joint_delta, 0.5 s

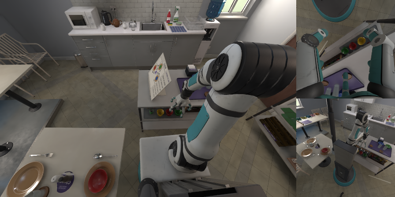R joints 17 11 135 0 34 -15, 406 -108 252, 0 0 -100, 100 -3 0, 142, tips 0 -79 147, 75 -24 147, 47 64 147, -47 64 147, -75 -25 147. Torso joints 751. Base. Head -5 54. Camera 13 182 947, 59 -5 -81, -9 -100 0

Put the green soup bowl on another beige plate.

R499499501500500501501t500500500i500500500m500500500r500500500l500500500 B588383386 E500500
